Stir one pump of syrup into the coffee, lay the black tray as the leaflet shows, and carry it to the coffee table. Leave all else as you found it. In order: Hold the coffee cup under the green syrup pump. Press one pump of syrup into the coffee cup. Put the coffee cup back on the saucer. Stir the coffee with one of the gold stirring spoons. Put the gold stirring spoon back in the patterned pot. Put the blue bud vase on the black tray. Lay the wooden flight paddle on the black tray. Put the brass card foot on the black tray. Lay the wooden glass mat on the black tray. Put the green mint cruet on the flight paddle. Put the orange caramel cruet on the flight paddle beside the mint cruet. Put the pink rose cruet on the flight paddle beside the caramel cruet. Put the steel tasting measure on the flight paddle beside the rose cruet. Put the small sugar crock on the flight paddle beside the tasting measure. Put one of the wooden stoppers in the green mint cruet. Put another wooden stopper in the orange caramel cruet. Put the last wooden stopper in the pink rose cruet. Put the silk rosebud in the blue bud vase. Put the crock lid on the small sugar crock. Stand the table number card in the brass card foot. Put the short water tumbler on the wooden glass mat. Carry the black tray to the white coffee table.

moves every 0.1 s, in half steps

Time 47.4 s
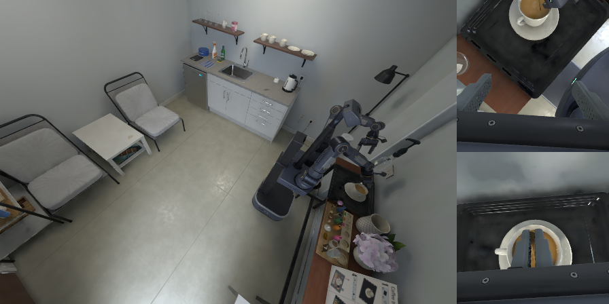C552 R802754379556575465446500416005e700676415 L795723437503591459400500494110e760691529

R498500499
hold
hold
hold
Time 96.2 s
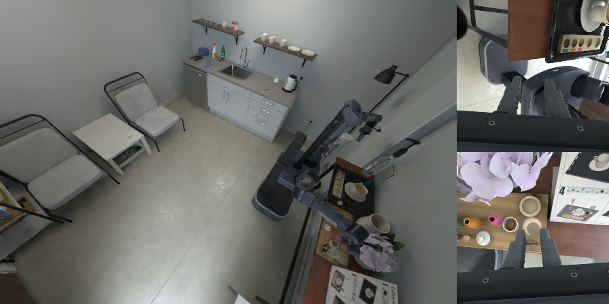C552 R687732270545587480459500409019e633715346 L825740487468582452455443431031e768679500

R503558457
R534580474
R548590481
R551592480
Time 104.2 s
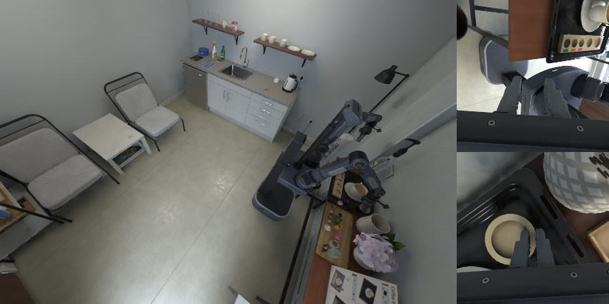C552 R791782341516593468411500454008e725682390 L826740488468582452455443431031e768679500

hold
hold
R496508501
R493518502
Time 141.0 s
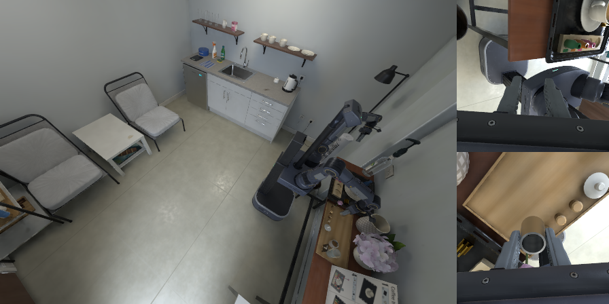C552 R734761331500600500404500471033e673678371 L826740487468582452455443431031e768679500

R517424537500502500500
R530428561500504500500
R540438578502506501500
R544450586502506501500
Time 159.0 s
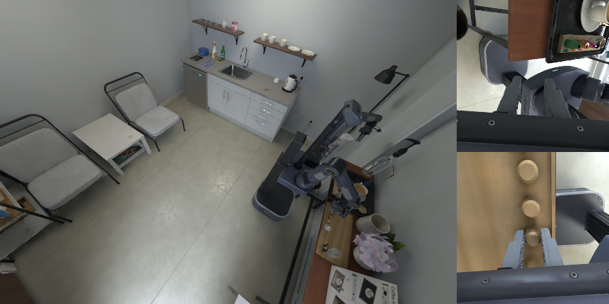C552 R725786338500600500416500554021e675677371 L826740488468582452455443431031e768679500

hold
hold
R498496499
R498478501
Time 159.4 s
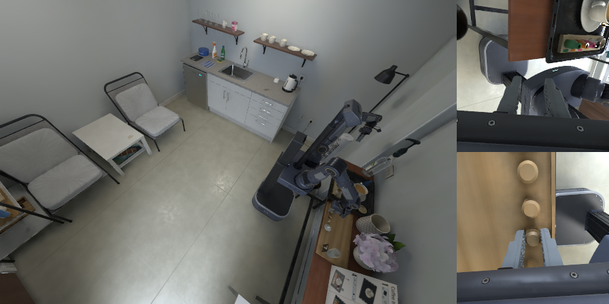C552 R725785338500600500416500554021e675677371 L826740488468582452455443431031e768679500

R498454501
R496434501
R495420505
R484418523499498502500
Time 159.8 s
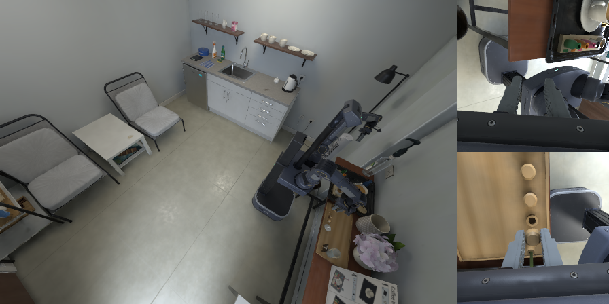C552 R725770339500600500415500553021e661681370 L826740487468582452455443431031e768679499

R477418542499496502500
R483430564500490500500e431540486
R499444582500486500500e459530483
R526468591501482502500e502504486
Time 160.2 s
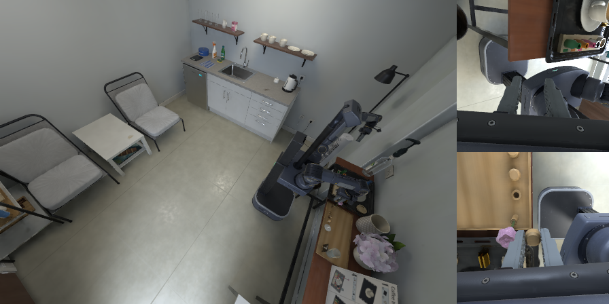C552 R723756353501600499412501547021e646689368 L825740488468582452455443431031e768679500

R550488594501480502500e541480492
R564498595502478501500e563470498
R565500593502476499500
R563502591502476499500
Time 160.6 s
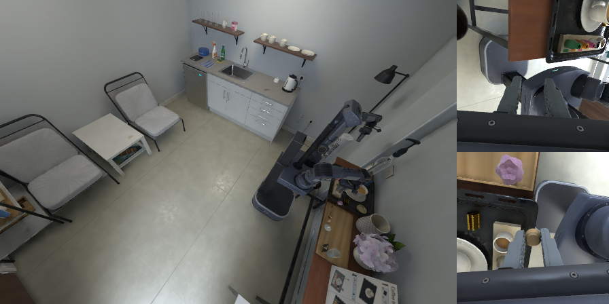C552 R737756372500600499405500531021e658684367 L826740488468582452455443431031e768680500

R563502591502478501500
R566502589502480501500
R570504590501480498500
R569506584501480498500
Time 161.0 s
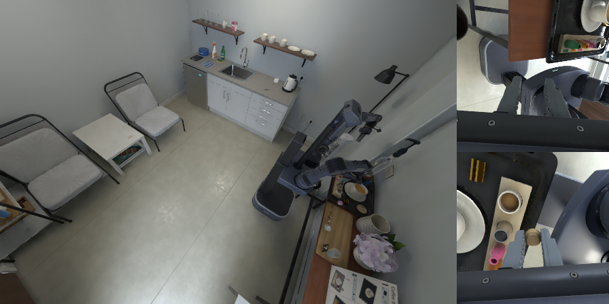C552 R751756391500600499401500516021e676677373 L826740488469582452455443431031e768680500

R570508580502480499500
R575512579502480499500
R578514580501480498500
R581516577501482498500e592500559
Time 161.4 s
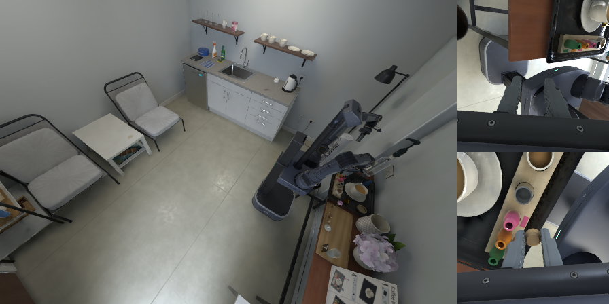C552 R768759408500600499400500502021e695674382 L826740488469582452455443431031e768680500

R580518572502484499500
R581518571501482498500
R576518565501484498500
R563514553500486500500
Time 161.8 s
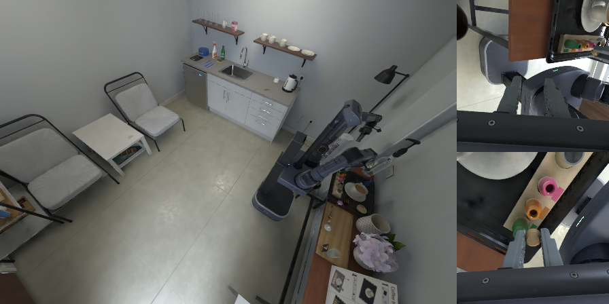C552 R785762422500600499400500490021e714677394 L826740488468582452455443431031e768679500

R542510536502490499500
R522504518
hold
R498500499500500500500
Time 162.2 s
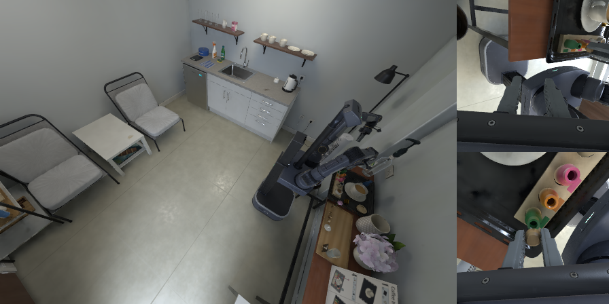C552 R790763426500600500401500487021e720680398 L826740488468582452455443431031e768679500

R496500499
R496502499
R496508499
R496516501
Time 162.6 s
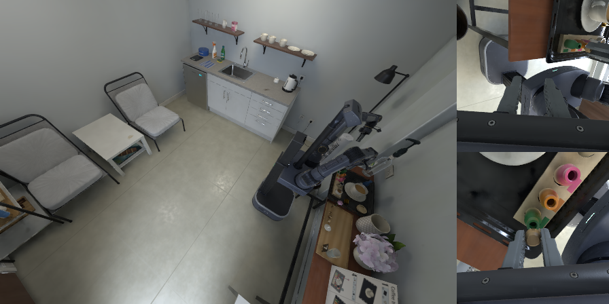C552 R789765426500600500401500487021e721680398 L826740488468582452455443431031e768679500

R496520501
R496520499
R498520499
R498520499
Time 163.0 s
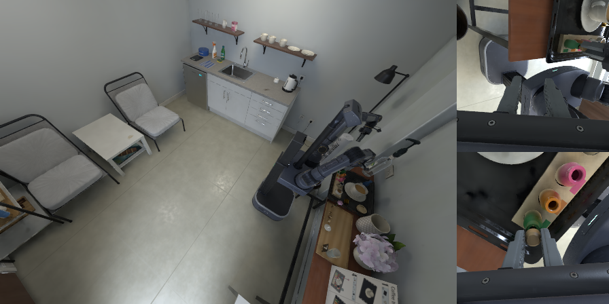C552 R789769426500600500401500487021e722680398 L826740488468582452455443431031e768679500

R496518499
R496518499
R496518499
R496524501
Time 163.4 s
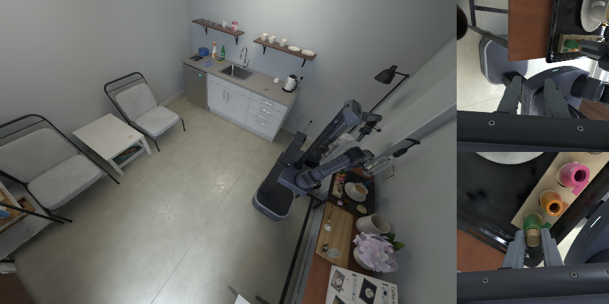C552 R789772426501600500401501487021e723681399 L826740488468582452455443431031e768679500

hold
R496516499
R496506499
R496498499
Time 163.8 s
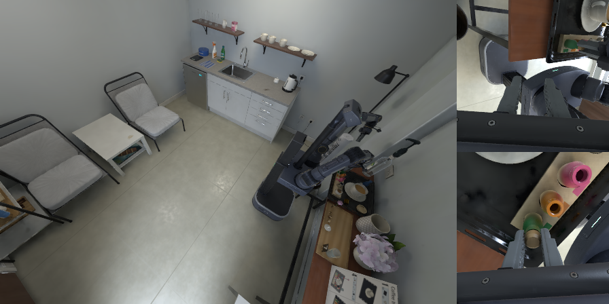C552 R789772426500600500401500487021e723681399 L826740488468582452455443431031e768679499

R496492499
R496486499
R496486499
hold
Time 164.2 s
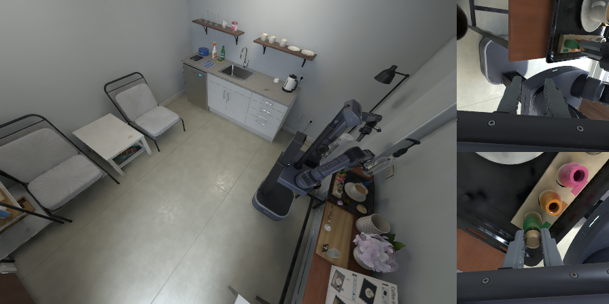C552 R789771426500600500401500487021e723681399 L826740488468582452455443431031e768679500

hold
hold
hold
hold
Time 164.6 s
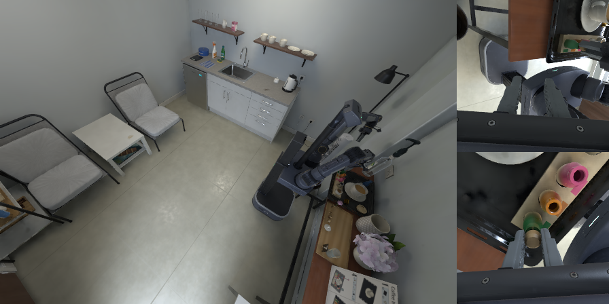C552 R789771426500600500401500487021e723681399 L826740488468582452455443431031e768679500

R496500499
hold
R496498499
hold
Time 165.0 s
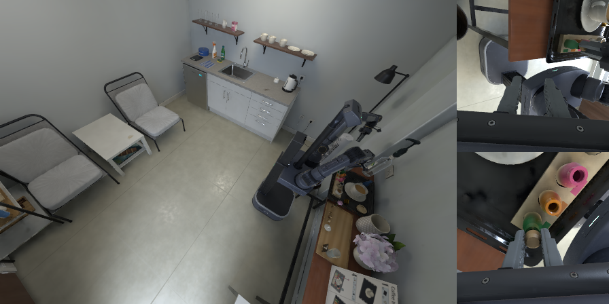C552 R789771426500600500401500487021e723681399 L826740488468582452455443431031e768679500

hold
R496506501
R496512501
hold
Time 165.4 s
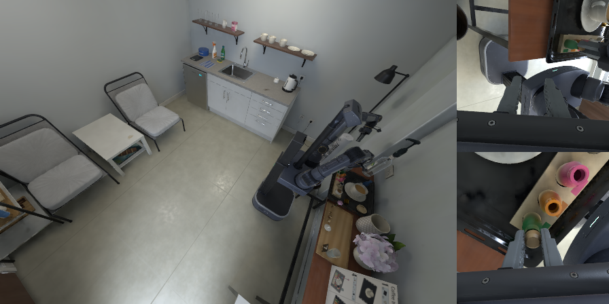C552 R789772426500600500401500487021e723681399 L826740488468582452455443431031e768679500

R498502499500500500510
R498500499500500500509
hold
hold
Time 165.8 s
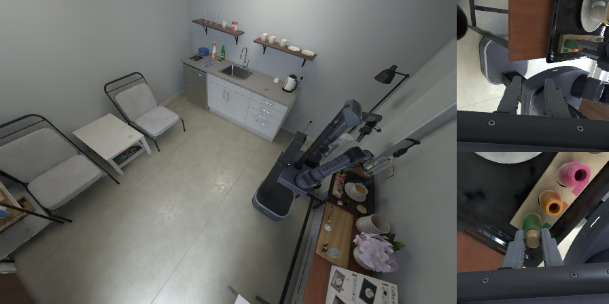C552 R789772426500600500401500487029e723681399 L826740488468582452455443431031e768679500

hold
hold
R496496499
R496488499
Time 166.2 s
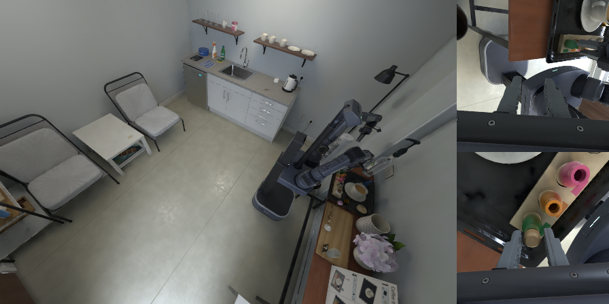C552 R789772426500600500401500487030e723681399 L826740488468582452455443431031e768679500

R498476499
R499472498
R499474498
R497484497
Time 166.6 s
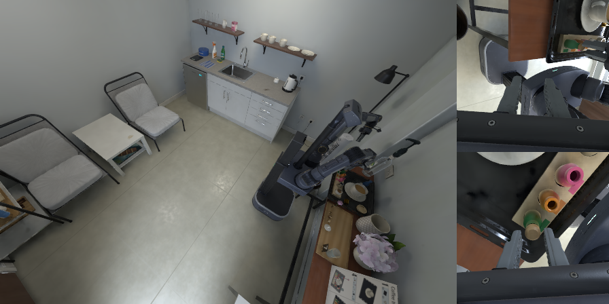C552 R789767426500600500401500487030e722680398 L826740488468582452455443431031e768679500

R496492499
hold
hold
R498500499500500500470
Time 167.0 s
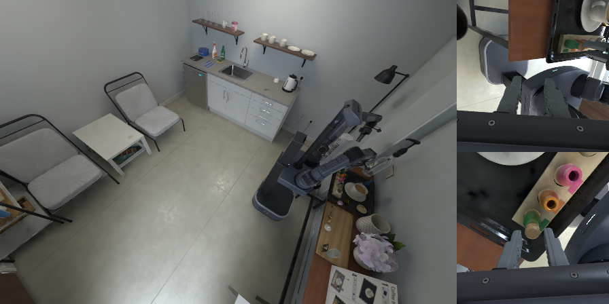C552 R789766426500600500401500487030e721680398 L826740488468582452455443431031e768679500

hold
hold
hold
hold
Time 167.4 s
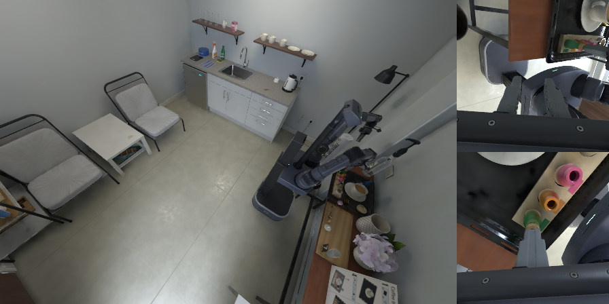C552 R789767426500600500401500487000e721680398 L826740488468582452455443431031e768679500

hold
R496500499
R496506499
R496514499
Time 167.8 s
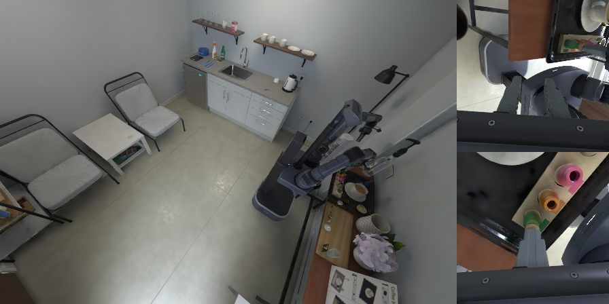C552 R789768426500600500401500487000e721680398 L826740488468582452455443431031e768679500

R498518499
R498520499
R496526499
R496532499
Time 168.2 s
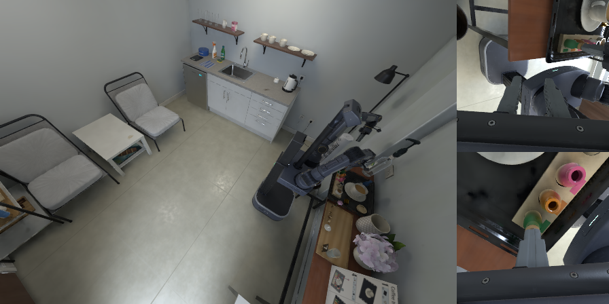C552 R789769426501600500401501487000e722680398 L825740488468582452455443431031e768679500

R496532499
R496530499
R496520499
R496510499
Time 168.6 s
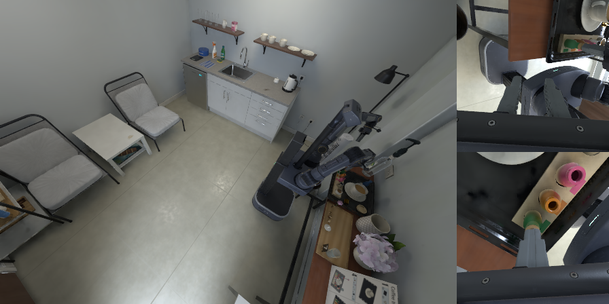C552 R789769426500600500401500487000e722680399 L826740488468582452455443431031e768679499

R496498499
R496488499500500500500
R496488499
R494492498501500498530
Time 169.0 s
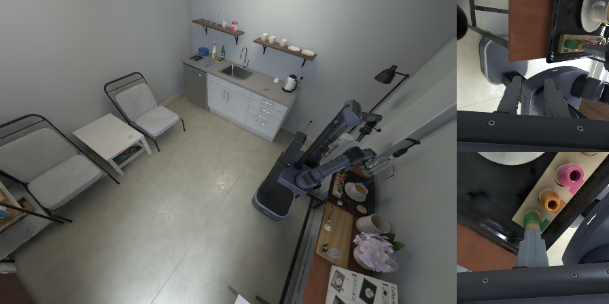C552 R789767426500600500401500487000e722680398 L826740488468582452455443431031e768680500

hold
R498498499500500500500
R498500499
hold
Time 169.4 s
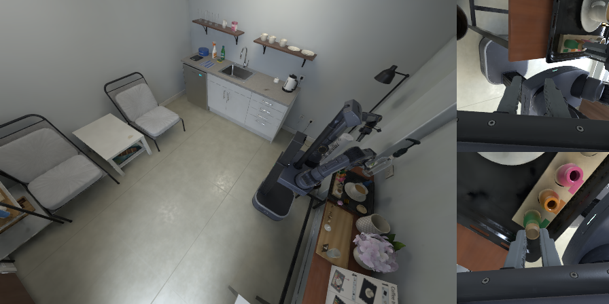C552 R789767426500600500401500487025e721680398 L826740488468582452455443431031e768679500

hold
R496500499
R496506499
R498514499
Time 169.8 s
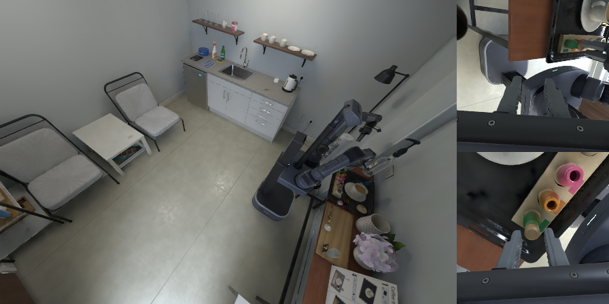C552 R789768426500600500401500487030e721680398 L826740488468582452455443431031e768679500

R498520499
R498518499
R496510499
hold
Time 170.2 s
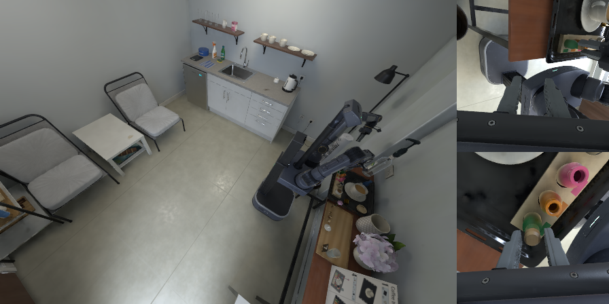C552 R789771426500600500401500487030e723681399 L826740488468582452455443431031e768679500

hold
R498498499500500500470
hold
hold
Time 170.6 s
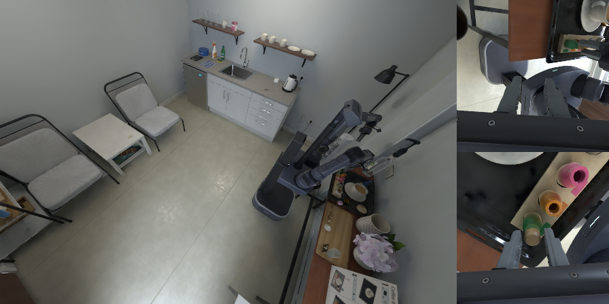C552 R789771426500600500401500487028e723681399 L826740488468582452455443431031e768679500

hold
hold
hold
hold
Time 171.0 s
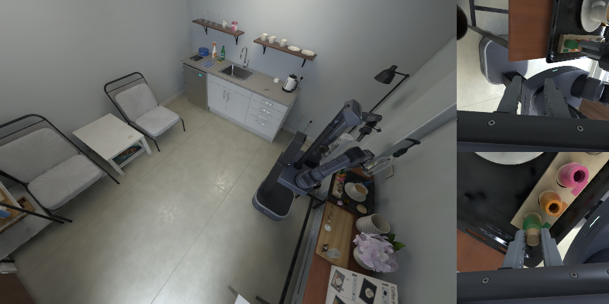C552 R789771426500600500401500487021e723681399 L826740488468582452455443431031e768679500

R496494499
R496488499
hold
hold
